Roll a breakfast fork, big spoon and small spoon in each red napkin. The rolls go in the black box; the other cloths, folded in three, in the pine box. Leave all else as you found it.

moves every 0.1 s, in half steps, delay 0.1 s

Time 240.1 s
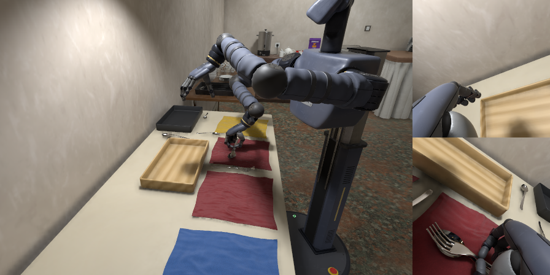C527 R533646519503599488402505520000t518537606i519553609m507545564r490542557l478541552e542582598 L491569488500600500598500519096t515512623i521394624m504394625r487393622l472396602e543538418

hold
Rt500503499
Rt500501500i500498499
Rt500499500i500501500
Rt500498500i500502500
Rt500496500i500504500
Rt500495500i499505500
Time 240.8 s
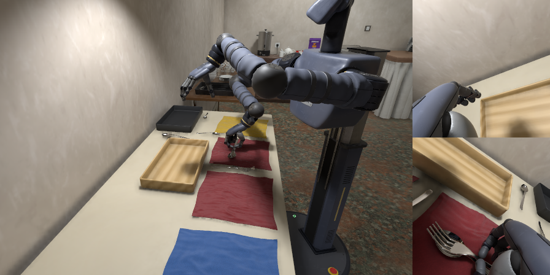C527 R533646519503599488402505520000t518536606i519554609m507545564r490542557l478541552e542582598 L491569488500600500598500519096t515512623i521394624m504394625r487393622l472396602e543538418

Rt500494500i499509499m500499504r500499502l500499502
Rt500497500m500500506r500499504l500499504
Rm500499507
Rt500501501m500500505l500500503
Rm500500504r500500502
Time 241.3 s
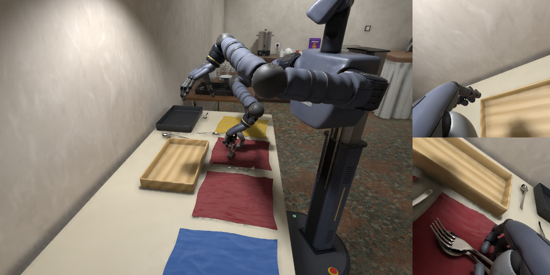C527 R533646519503599488402505520009t518530606i518563608m507544570r490541561l478540556e542582598 L491569488500600500598500519096t515512623i521394624m504394625r487393622l472396602e543538418

Rr500500502l501500502
Rr500500502
Rr500500502
Rr500500502l500499501
Rr500500502
R500498500
R500494500501500497500r500499501l501500501
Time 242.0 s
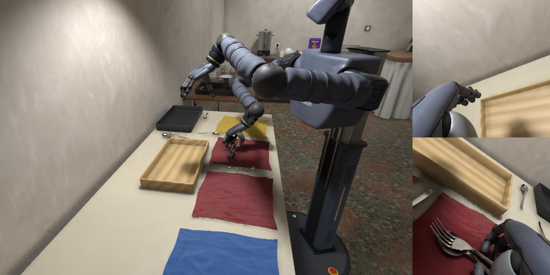C527 R533646519503599488402505520008t518531607i518564608m507544574r490541565l478539559e542582598 L491569488500600500598500519096t515512623i521394624m504394625r487393622l472396602e543538418

R498488501500500496500
R498482501498500492500
R497478502498500492500
R496480500499500491500
R497484499500500493500
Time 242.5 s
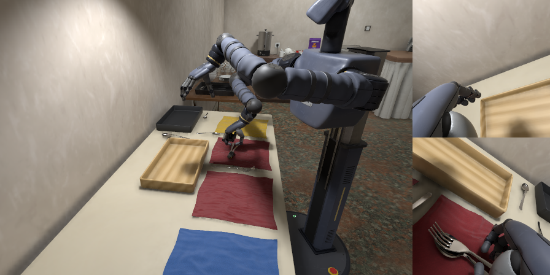C527 R532642520508599487403511520008t518531607i518564608m507544574r490540566l479539560e542580600 L491569488500600500598500519096t515512623i521394624m504394625r487393622l472396602e543538418

R498488501500500496500
R500494500
hold
hold
hold
R497498511t499493500i499507500
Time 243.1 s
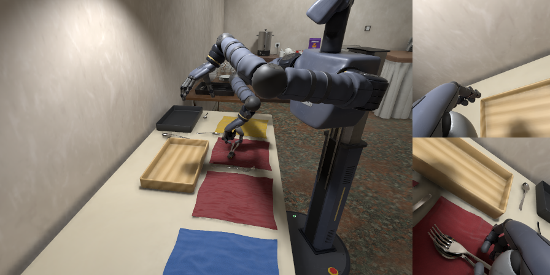C527 R532640520511599487403514520008t518531607i518564608m507544574r490540566l479539560e542578600 L491569488500600500598500519096t515512623i521394624m504394625r487393622l472396602e543538418

R496494524t498486502i498515500e513480522
R491490543501500502500t497488501e525466541
R485486560504500502500t498491501
R481484572505500504500t499496499
R479484578505500504500
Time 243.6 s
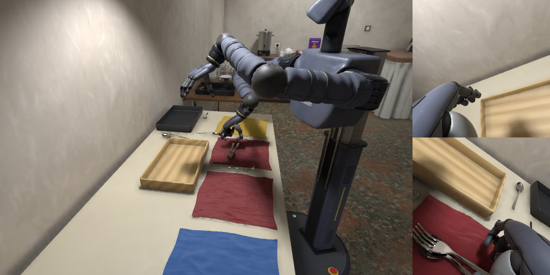C527 R530639528510599488403512520028t515518608i516578608m507544574r490540566l479539560e547572608 L491569488500600500598500519096t515512623i521394624m504394625r487393622l472396602e543538418

R481486581505498504500
R481488581505498504500
R482490583505496504500
R484492582503496505500
R485494577504498507500
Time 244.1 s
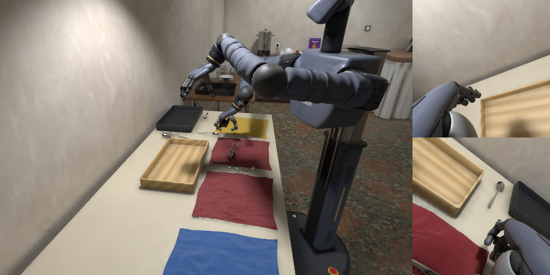C527 R525635550507600493402508519031t515516607i516579608m507544574r490540566l479539560e566561623 L491569488500600500598500519096t515512623i521394624m504394625r487393622l472396602e543538418

R486494569504498507500
R489496551
R494498532
R498498515503500501500
hold
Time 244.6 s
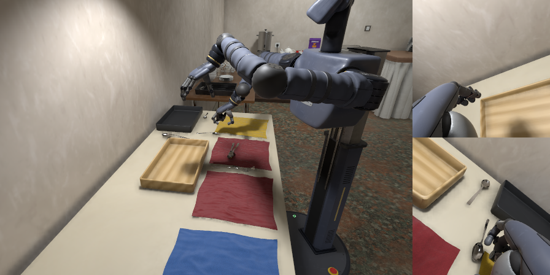C527 R521634565503600495402504517031t515516607i516579608m507544574r490540566l479539560e581554629 L491569488500600500598500519096t515512623i521394624m504394625r487393622l472396602e543538418

R500500500500500500500
hold
hold
R498500513t500497504i499504506
R494500529t500493511i500507514
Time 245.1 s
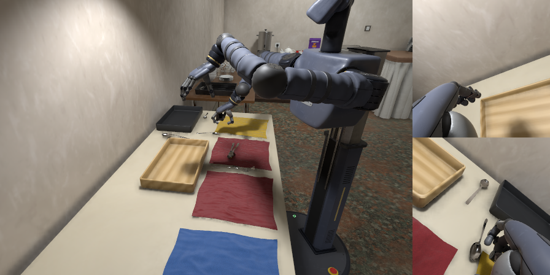C527 R521634566503600496402504517031t515516607i516579608m507544574r490540566l479539560e582553629 L491569488500600500598500519096t515512623i521394624m504394625r487393622l472396602e543538418

R488498554501500502500t500491513i500505512
R483498573i500502507
R483498587504500502500i500503502
R480498591t499500501e550484505
R480496594504500502500
